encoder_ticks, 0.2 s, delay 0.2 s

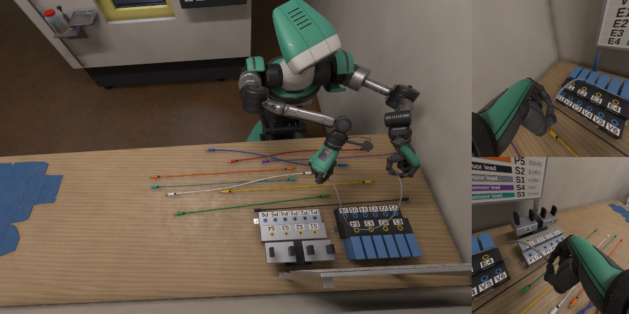R joints 134 7 -97 69 -104 96 -61, 642 8 202, 30 21 -93, 57 -82 0, 0, tips 17 38 107, 19 52 108, 6 45 62, -10 43 56, -22 42 51. L joints 110 47 -65 92 53 -104 95, 641 262 206, 32 -21 -93, -56 -83 -1, 0, tips 18 -39 107, 19 -51 108, 7 -45 62, -10 -43 55, -22 -42 51. Torso joints 155. Base. Camera 922 -302 1003, -45 -2 -89, 5 100 -5
3567,2130,940,2834,870,3141,1358,0,17,38,107,19,52,108,6,45,62,-10,43,56,-22,42,51,3302,2579,1307,3097,2653,870,3133,0,18,-39,107,19,-51,108,7,-45,62,-10,-43,55,-22,-42,51,155,0,0,2048

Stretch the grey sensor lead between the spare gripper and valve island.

3551,2178,943,2876,841,3064,1347,0,19,51,100,22,41,101,6,45,63,-10,43,56,-21,41,51,3272,2570,1320,3056,2635,967,3122,0,19,-50,100,21,-41,101,7,-45,62,-10,-43,55,-22,-42,51,155,0,0,2048
